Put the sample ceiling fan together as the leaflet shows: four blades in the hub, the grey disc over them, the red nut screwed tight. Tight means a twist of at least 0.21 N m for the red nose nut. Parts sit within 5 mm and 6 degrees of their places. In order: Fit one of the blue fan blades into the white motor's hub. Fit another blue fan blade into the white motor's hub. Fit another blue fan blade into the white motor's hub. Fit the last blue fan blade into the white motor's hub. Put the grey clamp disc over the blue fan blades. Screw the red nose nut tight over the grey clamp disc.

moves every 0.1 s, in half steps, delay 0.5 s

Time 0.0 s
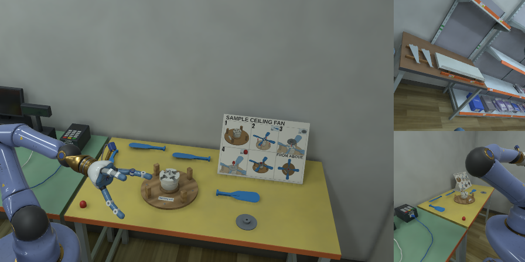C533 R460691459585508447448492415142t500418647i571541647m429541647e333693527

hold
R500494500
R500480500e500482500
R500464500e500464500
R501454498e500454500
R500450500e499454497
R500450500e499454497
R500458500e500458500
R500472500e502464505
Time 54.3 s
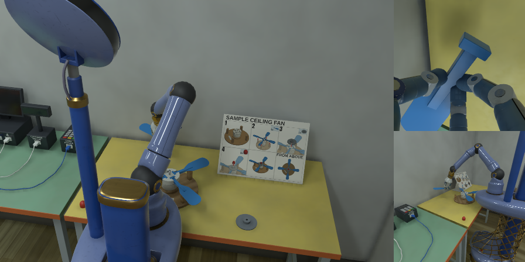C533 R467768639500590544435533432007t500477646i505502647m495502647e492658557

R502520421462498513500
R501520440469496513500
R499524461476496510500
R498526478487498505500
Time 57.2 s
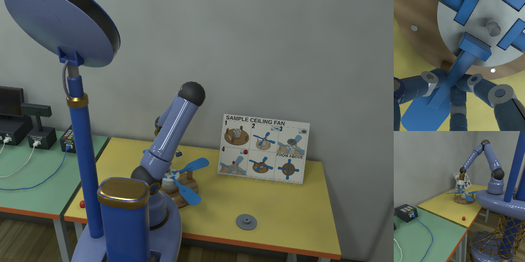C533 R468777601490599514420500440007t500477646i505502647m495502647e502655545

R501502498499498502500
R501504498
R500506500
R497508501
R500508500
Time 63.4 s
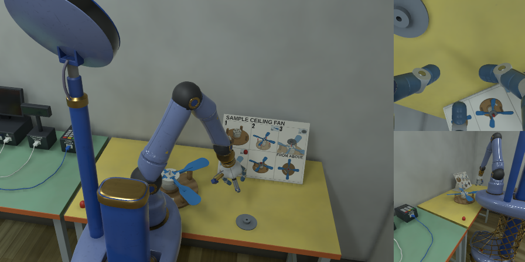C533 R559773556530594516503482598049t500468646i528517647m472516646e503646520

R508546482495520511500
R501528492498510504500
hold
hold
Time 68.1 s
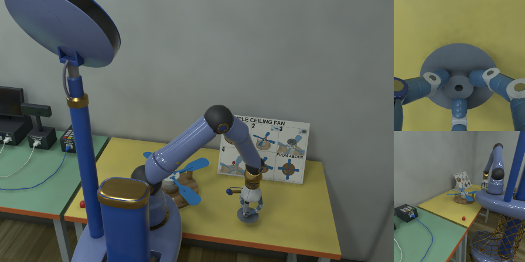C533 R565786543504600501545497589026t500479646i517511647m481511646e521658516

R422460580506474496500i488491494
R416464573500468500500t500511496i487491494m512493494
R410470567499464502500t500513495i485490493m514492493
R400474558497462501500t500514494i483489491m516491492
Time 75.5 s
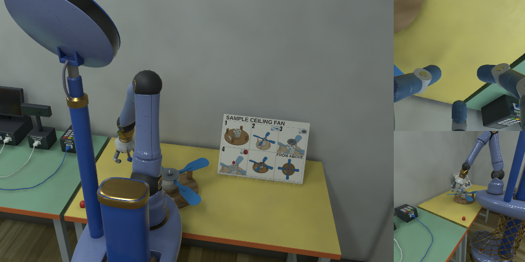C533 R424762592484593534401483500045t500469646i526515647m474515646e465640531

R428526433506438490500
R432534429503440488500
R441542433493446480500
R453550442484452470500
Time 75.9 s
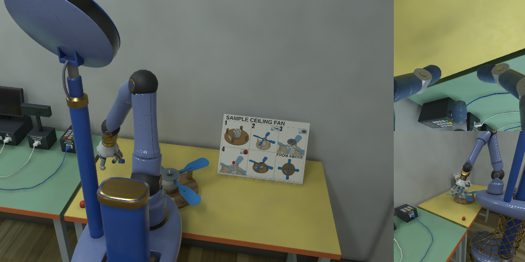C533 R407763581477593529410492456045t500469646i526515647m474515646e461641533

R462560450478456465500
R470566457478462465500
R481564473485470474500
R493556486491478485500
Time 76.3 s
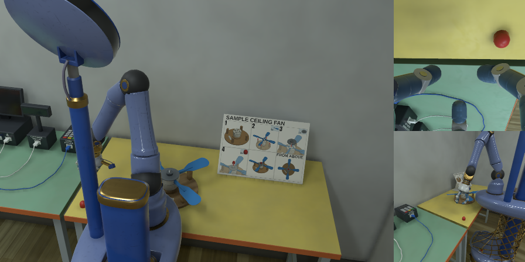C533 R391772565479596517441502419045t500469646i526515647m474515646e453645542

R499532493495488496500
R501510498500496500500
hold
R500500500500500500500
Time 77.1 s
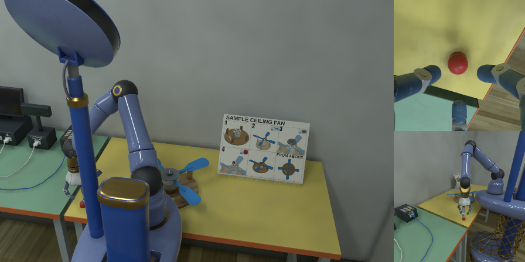C533 R386789556500600500469500405045t500469646i526515647m474515646e440666565

R506540507
R503538503502500501500
R501530498
R501522498
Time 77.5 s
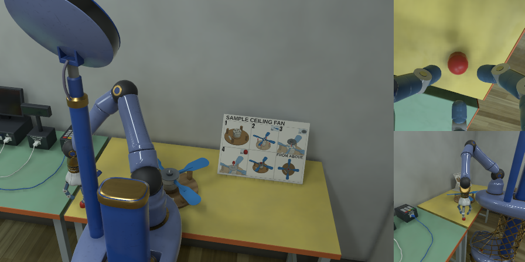C533 R386790556500600500469500405045t500469646i526515647m474515646e440667566

R500512500
hold
hold
Rt500502500i497498500m502499500
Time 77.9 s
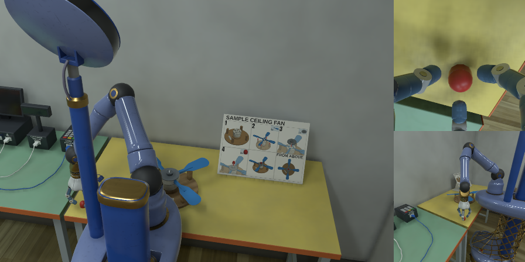C533 R387799557500600500469500405045t500469646i526515647m474515646e436671568

Rt500505500i495497500m504498500
hold
Rt500505500i495497499m504498500
Rt500505500i495497500m504498500
Rt500505500i495497500m504498500
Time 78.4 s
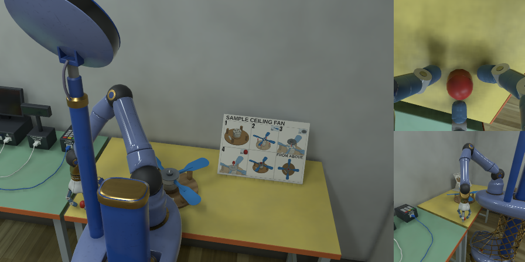C533 R387800557500600500469500405043t500470646i525514647m474515646e435672568

Rt500505500i496498500m504498500
Rt500505500i495497500m504498500
Rt500501500i499499499m500499500
Rt500505498i492495496m507496497
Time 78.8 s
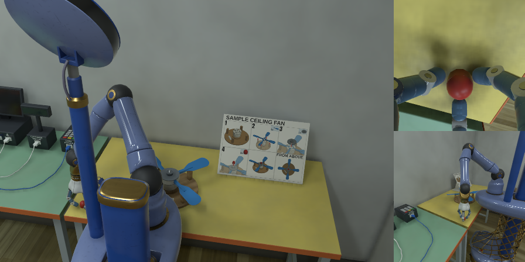C533 R387800557500600500469500405030t500477646i519511647m479512646e435672568

Rt500510495i486492492m513492493
R500494500t500514493i482489490m518490490
R500488500
R500482500
R502476501
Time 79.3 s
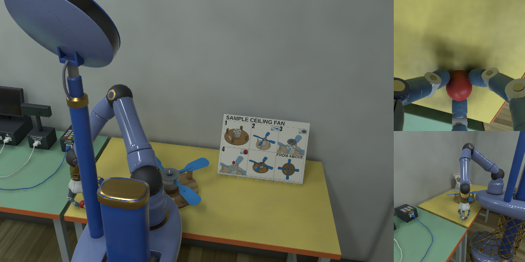C533 R387800557500600500469500405026t500479647i517510647m481511647e435672568

R502470501
R500466500
R500472500
R500480500
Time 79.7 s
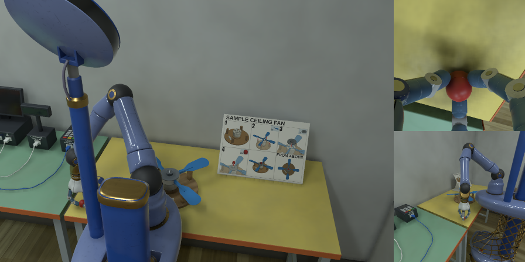C533 R387797557500600500469500405023t500481646i516509646m482511646e436670567

R500490500
hold
hold
hold
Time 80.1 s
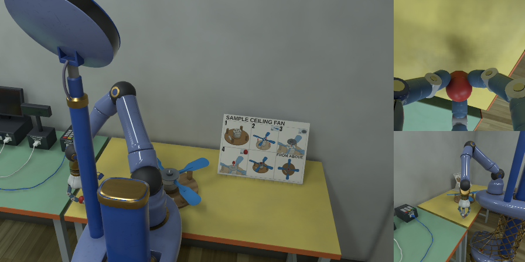C533 R387791557500600500468500405023t500481646i516509646m482511646e440666566

R502476501503500503500e518484492
R506450507508500512500
R515432521518500525500
R526428537527500535500
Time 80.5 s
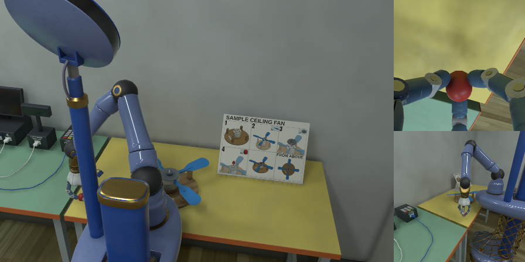C533 R387790557500600500469500405023t500481646i516509646m482511646e440666565

R542434554530500532500
R559444567528502522500
R572458573518502508500
R581466572512502496500
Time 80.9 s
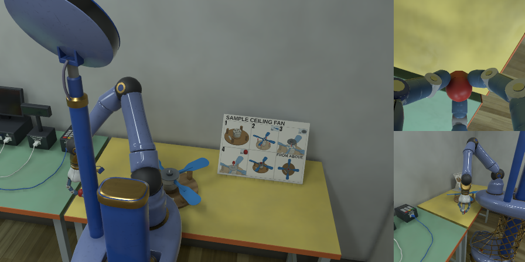C533 R388780559490599507468504405023t500481646i516509646m482511646e448657559

R588472569508502490500
R593476564507504488500
R596480555507504488500
R600482546507502488500
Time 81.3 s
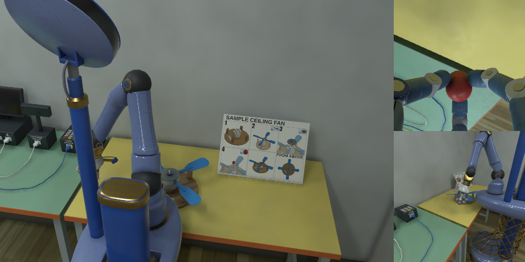C533 R400768573474593526466516407023t500480646i516509646m482511646e458643539

R606484537506498485500
R609486530506492481500
R612490522506478474500e542498472
R613494514506462470500i483491491m516489492e549502475
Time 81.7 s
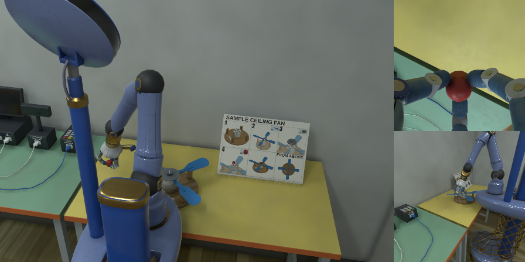C533 R420763588481593532466524409023t500480646i516509646m482511646e469641534

R611498505500454470500e564508481
R606502496491452470500
R593508491476456475500
R581514486465460481500
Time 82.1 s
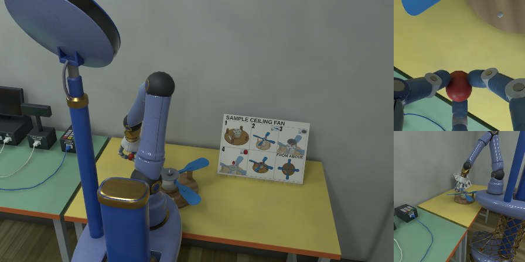C533 R446760595492593535482533407023t500480646i516509646m482511646e479640528

R572522482461462490500
R559528477465468496500
R543534481475476498500
R525534487486484498500
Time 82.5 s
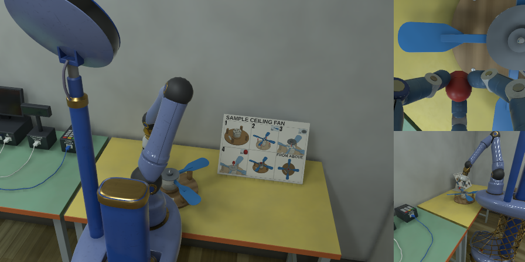C533 R468761593499597522520522405023t500480646i516510646m482510646e498645526

R510522491494492498500
hold
R500500500
hold
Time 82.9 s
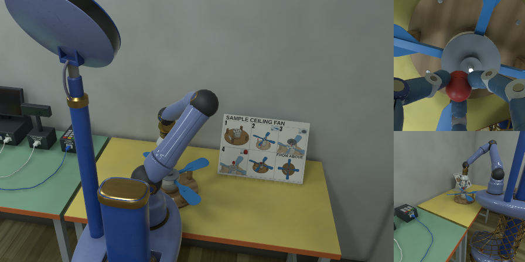C533 R479766589499600502540502408023t500480646i516510646m482510646e515657531

Ri485489491m517490491
hold
R500502500
R499506502
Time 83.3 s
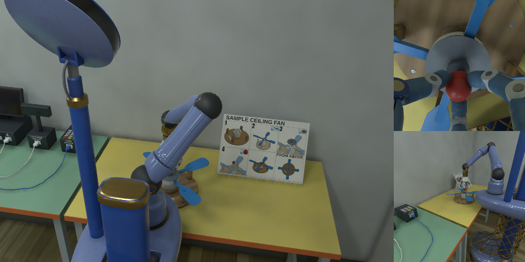C533 R480769588500600500543500410023t500480646i516510646m482510646e516659533

R499508502501500498500
R500508500
R500508500
R500508500
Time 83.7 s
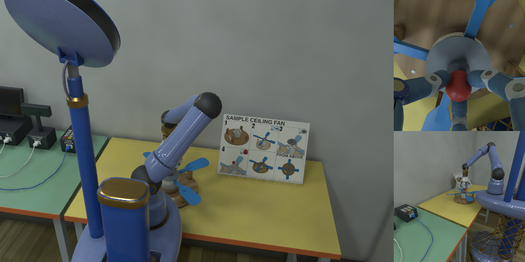C533 R481770588500600500543500410023t500480646i516509646m482510646e516659533

R500508500
R498506499
R500508500
hold
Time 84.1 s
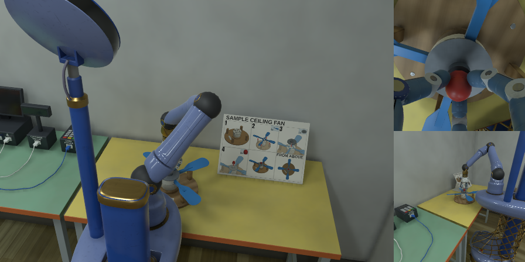C533 R481772588501600500543500410023t500480646i516509646m482510646e516659535

hold
R501506498499548502500
R499506497499596502500
R499506497500614500500i483492492m515490492
R498506499500616500500
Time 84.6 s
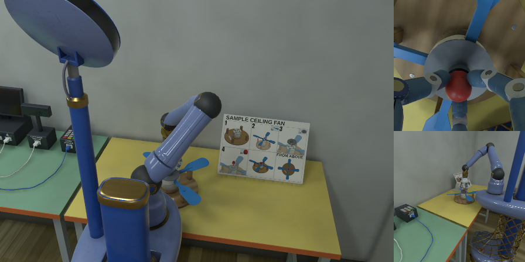C533 R481772588501600500543500410023t500480646i516509646m482510646e516660535

R498506499500616500500
R498506499500618500500
R498506499499618502500
R498504499499618502500
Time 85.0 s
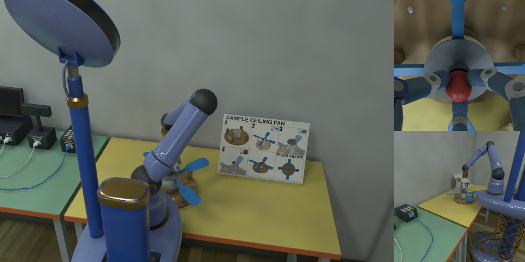C533 R480772588500600500478500403023t500480646i517508646m483511645e510655535

R498504499500616500500
R498506499500616500500
R498504499500618500500m514489492
R497504501499616502500
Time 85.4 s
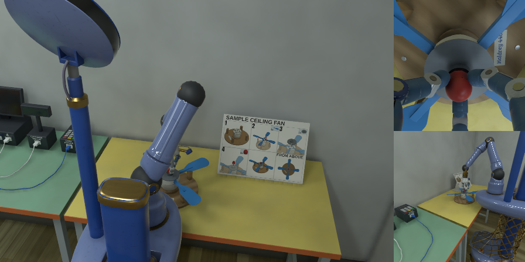C533 R480772588500600500416500446023t500480646i517508646m483511645e499650537

R497504501499616502500
R499504502500618500500
R499504502500618500500
R499504502500616500500e480498507
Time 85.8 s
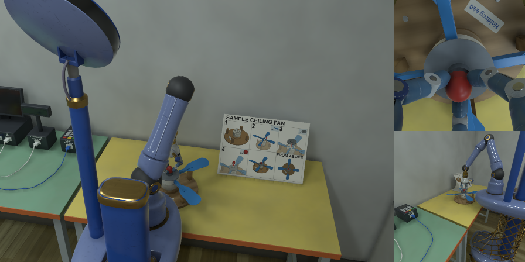C533 R480772588500600500408500539023t500480646i516508646m483510646e490646538

R499504502500616500500
R499504502500618500500
R500504500500618500500
R500504500500616500500
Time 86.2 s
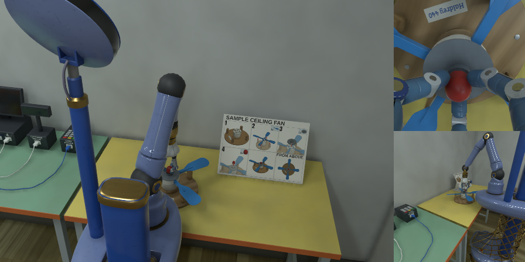C533 R480773588500600500470500595023t500480646i516509646m482510646e483645539

R500504500500616500500
R500504500502618501500
R500504500502618501500
R500504500500616500500
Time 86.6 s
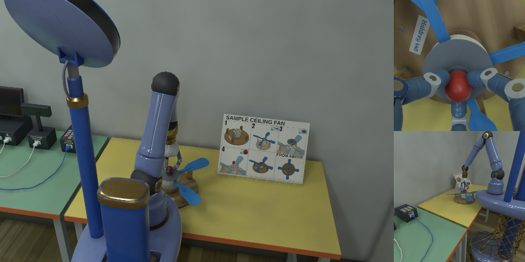C533 R480773588500600499554500584023t500480646i516509646m482510646e479644540

R500504500500618500500
R500504500500616500500
R500502500500616500500
R500502500500616500500
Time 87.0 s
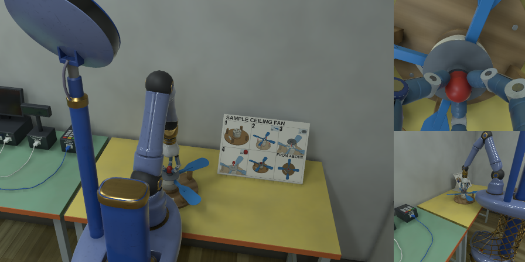C533 R480773588500600500597500524023t500480646i516509646m482510646e474644541

R499504497500616500500e484502507
R498504499500616500500
R498502499500616500500
R498502499500608500500e466506508
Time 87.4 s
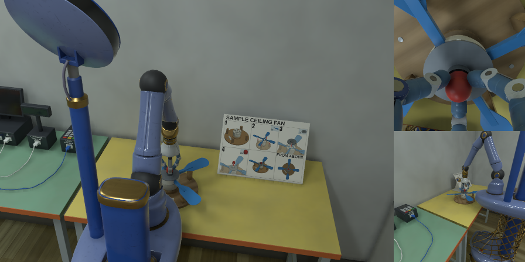C533 R481773588500600500581500441023t500480646i516509646m482510646e468644542

R498504499500570500500
hold
hold
hold
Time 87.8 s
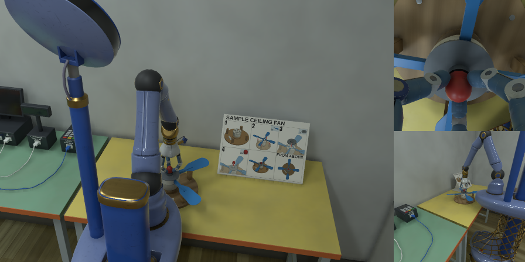C533 R481773588500600500497500400023t500480646i516509646m482510646e464644543

Rt500507497i491495496m508494496
R498502499499494502500t500499500i499500500m501500500e491504505
R498502499499480502500i501500500m499500500e491504505
R499502502500462500500t500499500i501501500m499501500
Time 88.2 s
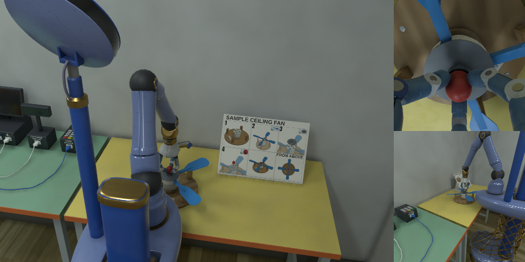C533 R481773588500600500477500403023t500480646i516509646m482510646e461645543

R499502502500428500500t500499500i501501500m498501500
R500500500500398500500t500498500i502501500m498502500
R500500500500386500500t500496500i503501499m497502500
R499500502500384500500t500498500m499501500
R501500503500384500500t500498500i504502500m499501500
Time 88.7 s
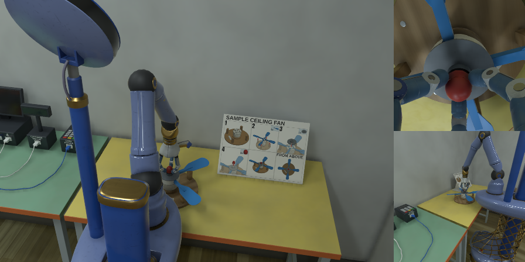C533 R480773588500600500492500400027t500478646i518511647m481511646e460645544

R499500502500384500500t500499500m499501500
R500498500500384500500
R500498500500384500500t500499500
R500500500499384502500m499500501
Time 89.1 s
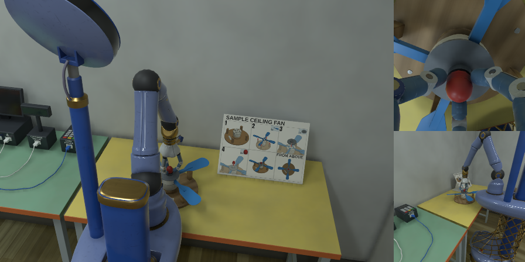C533 R480773588500600499575500434034t500475646i521512646m478513646e465644543

R500500500499386502500
R497500501500384500500
R498500499500384500500
R498500499500384500500
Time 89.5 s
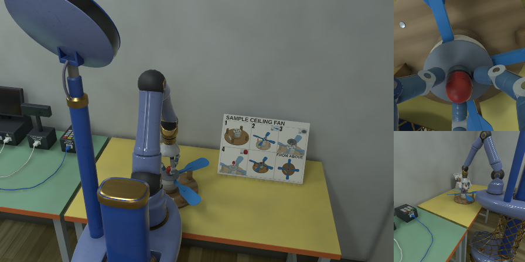C533 R480773588500600499600500505037t500474646i523513647m477513646e469644542

R500500500499386502500
R501498498499384502500e533502494
R501498498500382500500
R501500498500384500500
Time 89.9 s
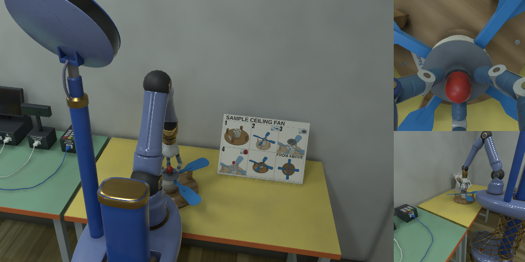C533 R480773588500600500551500586038t500473646i523513647m476513647e474644541

R499500497500386500500
R501500498500384500500
R501500498500382500500
R500500500500384500500
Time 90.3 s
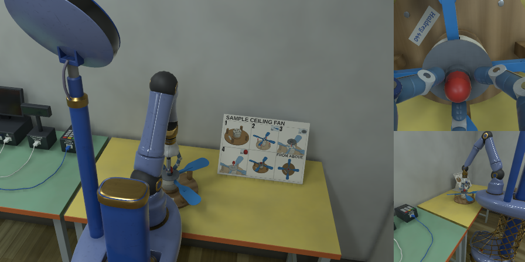C533 R480773588500600500476500597038t500473646i523513647m476513647e480644540

R500500500500384500500
R501500498500384500500
R503500499500386500500e540512493
R503500499500384500500
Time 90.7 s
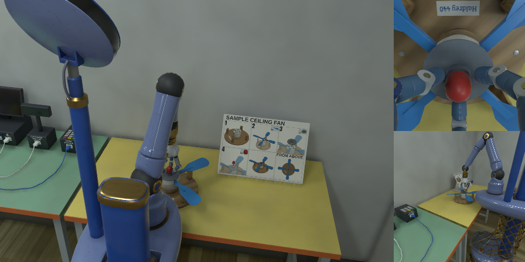C533 R480773588500600500406500534038t500473646i523513647m476513647e485645539

R502500501500386500500
R500500500500384500500
R500500500500382500500e554524494
R502500501500384500500
